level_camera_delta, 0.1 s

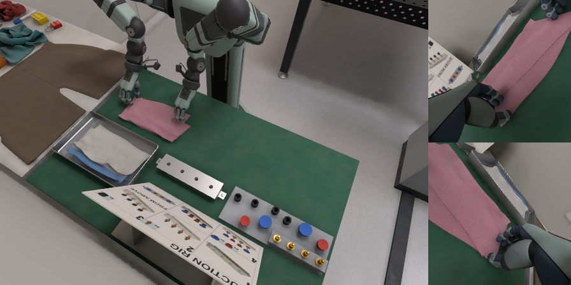R -331 790 707, 0 100 0, -50 0 -87, 27, tips 14 33 104, 18 73 105, 3 73 105, -10 74 102. L -127 790 624, -1 100 -1, 50 1 87, 23, tips 15 -33 104, 18 -68 105, 3 -69 105, -11 -69 102. Base. Camera 802, -1 85 52, 100 1 0

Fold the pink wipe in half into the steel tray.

R500502500500500500493t501501500i500488500m500488500r500488500 L500502500500500500501t500500500i500500500m500500500r500500500
